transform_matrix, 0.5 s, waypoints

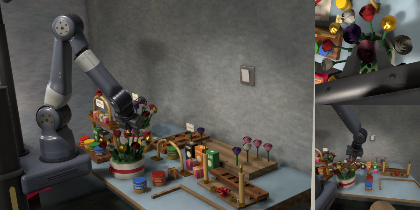R 352 -127 1020, 47 42 -78, 37 -89 -26, 27. Base. Camera -514 -1550 1557, 56 79 -25, 81 -59 -7
matrix: 0.802 0.373 0.467 0.352 0.170 -0.891 0.421 -0.127 0.573 -0.258 -0.778 1.020; gripper: 0.027
base: 0.000 0.000 0.000

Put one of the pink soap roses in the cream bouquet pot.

matrix: 0.803 0.373 0.465 0.351 0.174 -0.893 0.414 -0.124 0.570 -0.252 -0.782 1.007; gripper: 0.022
